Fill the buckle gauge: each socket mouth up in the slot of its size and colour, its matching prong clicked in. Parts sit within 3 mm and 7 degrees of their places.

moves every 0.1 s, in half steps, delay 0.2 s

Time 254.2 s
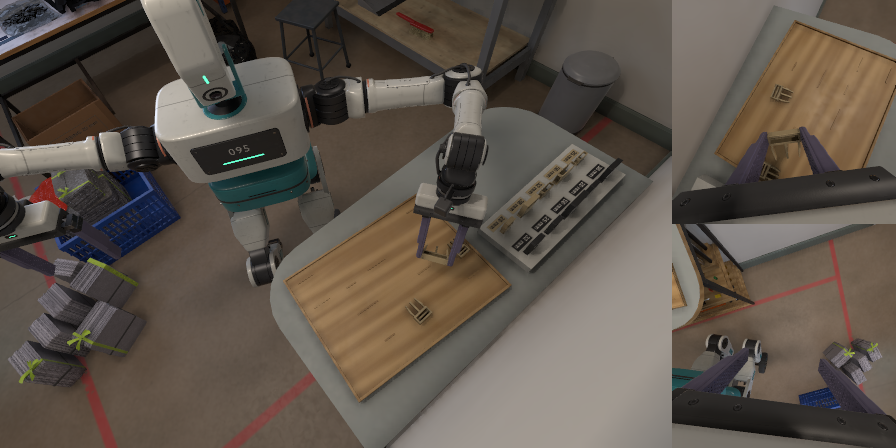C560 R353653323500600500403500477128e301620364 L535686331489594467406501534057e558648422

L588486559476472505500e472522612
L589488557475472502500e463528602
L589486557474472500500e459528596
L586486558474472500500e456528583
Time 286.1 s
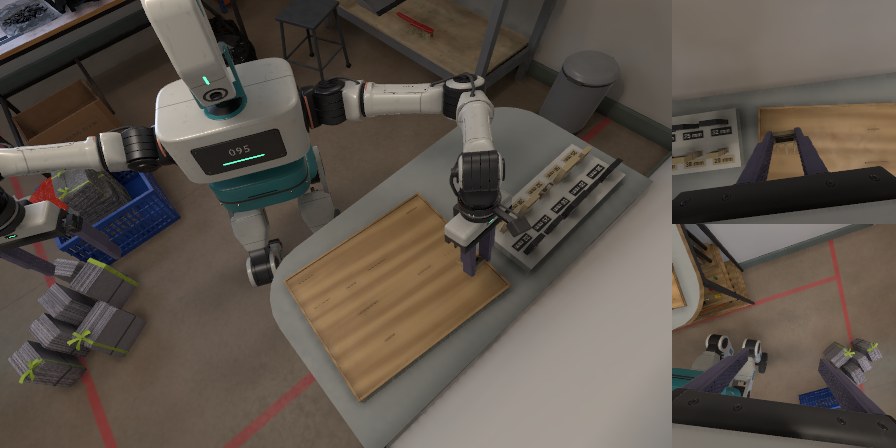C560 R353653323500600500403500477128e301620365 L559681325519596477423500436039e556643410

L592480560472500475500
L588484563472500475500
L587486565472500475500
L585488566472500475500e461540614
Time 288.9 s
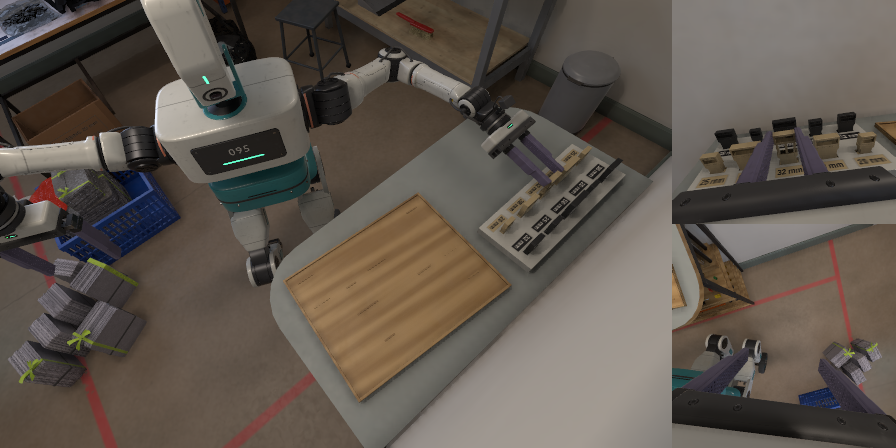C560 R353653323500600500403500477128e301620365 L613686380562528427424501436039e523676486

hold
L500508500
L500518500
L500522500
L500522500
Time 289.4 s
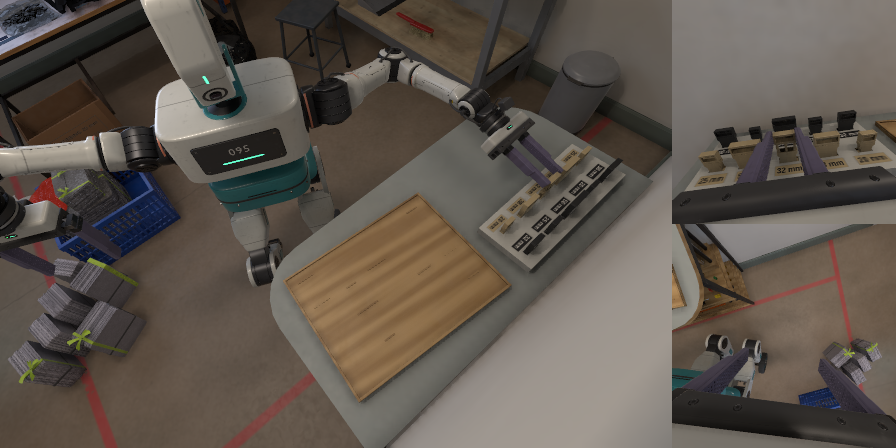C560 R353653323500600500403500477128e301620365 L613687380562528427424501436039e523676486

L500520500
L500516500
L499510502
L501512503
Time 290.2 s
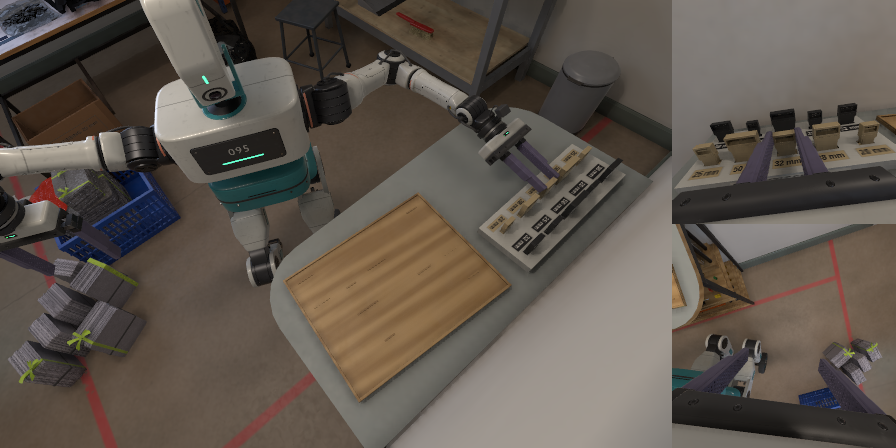C560 R353653323500600500403500477128e301620365 L613692379562527426423501436039e522678486

L500492500
hold
hold
hold
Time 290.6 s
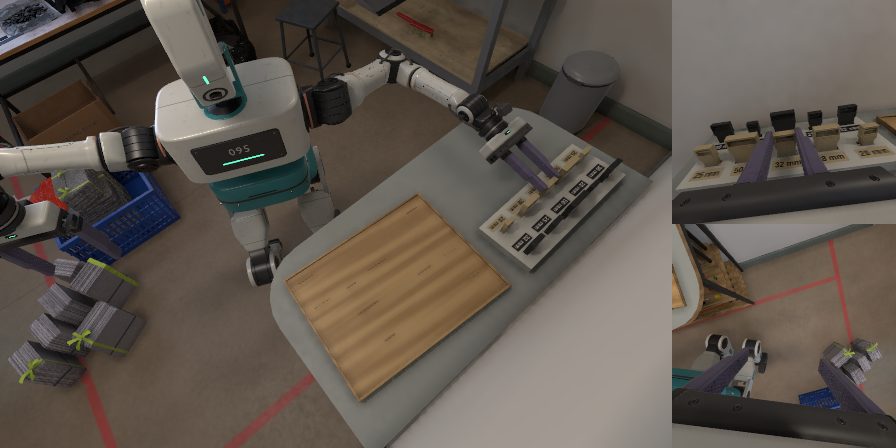C560 R353653323500600500403500477128e301620365 L613691379562528427423501436039e522677486

L499502502
L501506503500500500514
L501506503500500500508
hold
L500502500
hold
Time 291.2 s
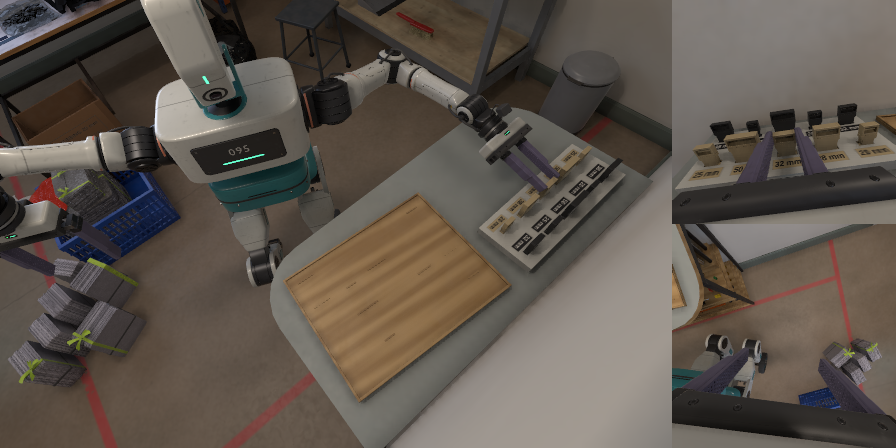C560 R353653323500600500403500477128e301620365 L613691380562528426423501436043e522677486

hold
hold
hold
L496492505
L492480509
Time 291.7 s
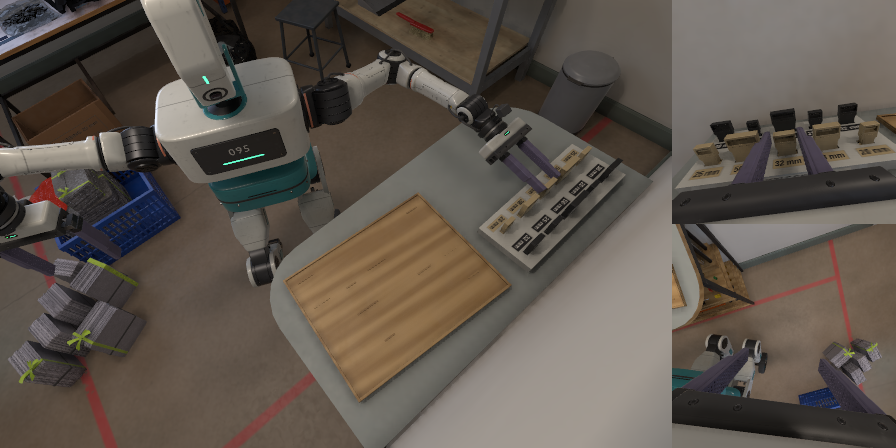C560 R353653323500600500403500477128e301620365 L613692380562528427423501436047e522678486

L487468516
L483456519500500500540e482486516
L478442527500500500540e476480520
L473432532500500500540e472472525
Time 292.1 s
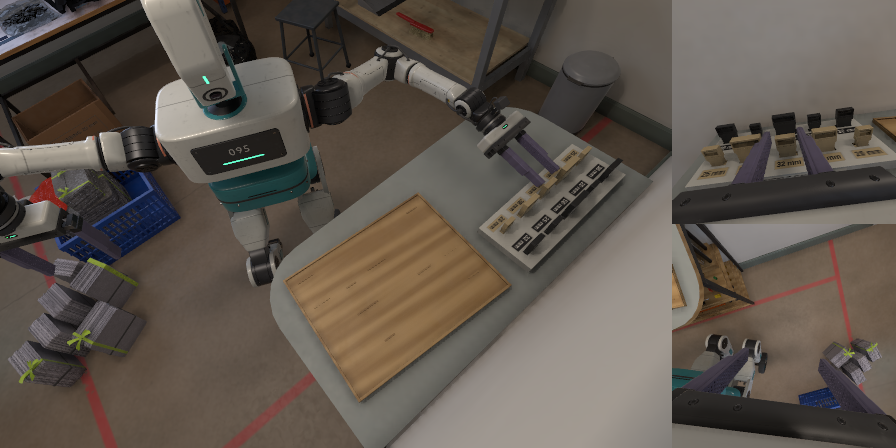C560 R353653323500600500403500477128e301620365 L611687382562528427424501436047e520676488

L471428533500500500540e469470526
L472430531500500500540e477512508
L479446524500500500540e494586474
L487466516500500500540e509604454
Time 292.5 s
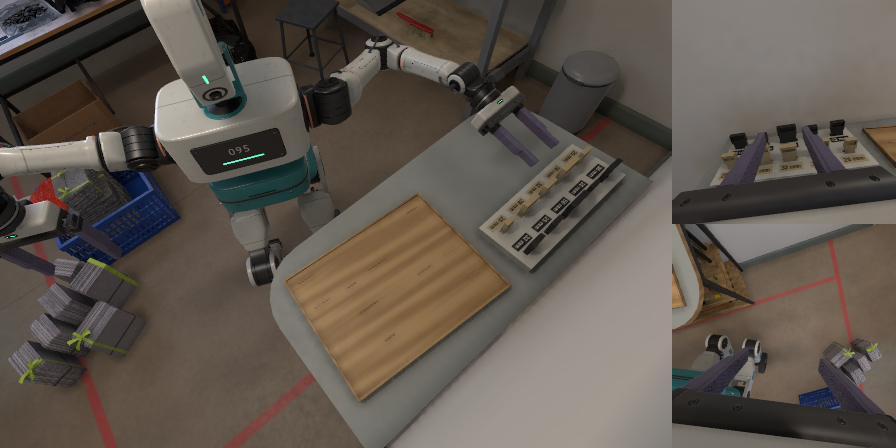C560 R353653323500600500403500477128e301620365 L605672389562528427424501435077e515670493

L491478511500500500540e507558468
L491478511500500500540
L491478511500500500540
L493480510500500500540
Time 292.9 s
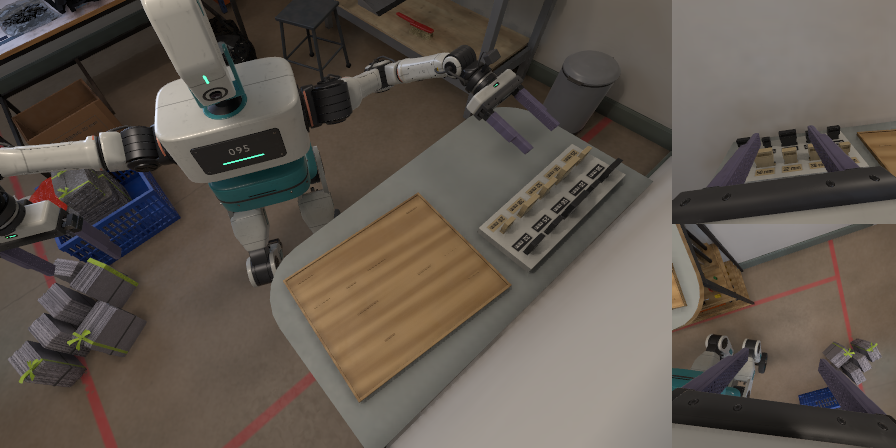C560 R353653323500600500403500477128e301620365 L602664393562528427424501435087e514685487

L495486507500502500540
L497494501500500500535e503506497
L500498500e502508496
hold
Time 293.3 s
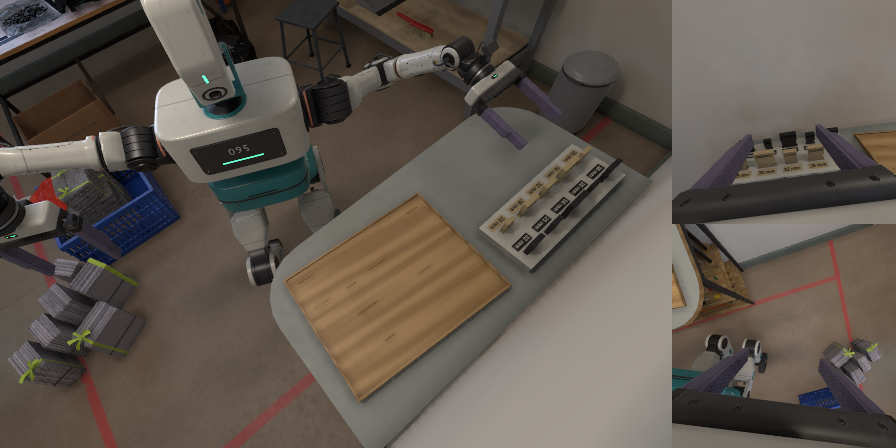C560 R353653323500600500403500477128e301620365 L600660395562528427423501436125e514684487

hold
hold
hold
hold
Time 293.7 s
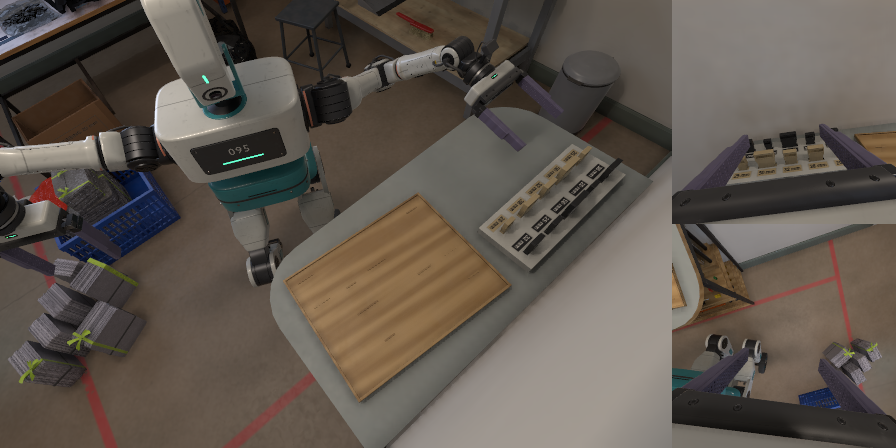C560 R353653323500600500403500477128e301620365 L600660395562528427424501435128e514685487

hold
hold
hold
hold
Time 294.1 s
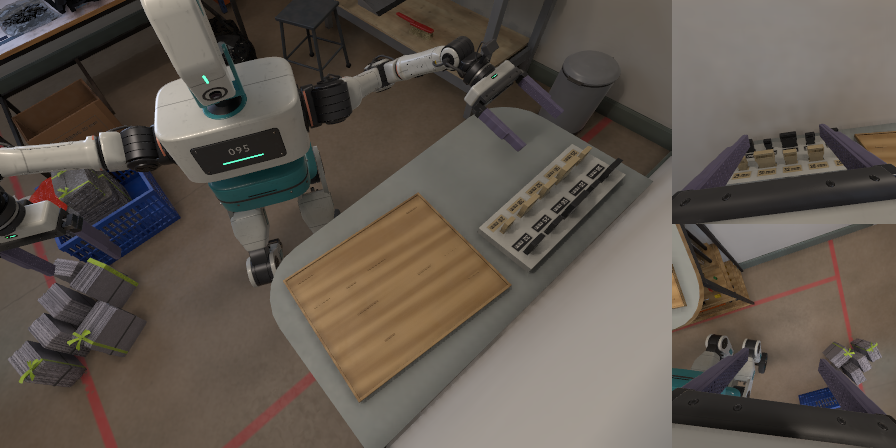C560 R353653323500600500403500477128e301620365 L600660395562528427424501435128e514685487

hold
hold
hold
hold
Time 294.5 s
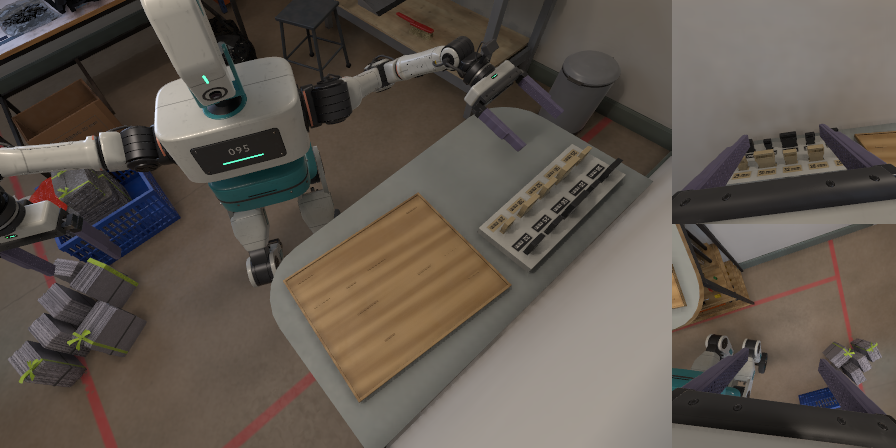C560 R353653323500600500403500477128e301620365 L600660395562528427424501435128e514685487

done
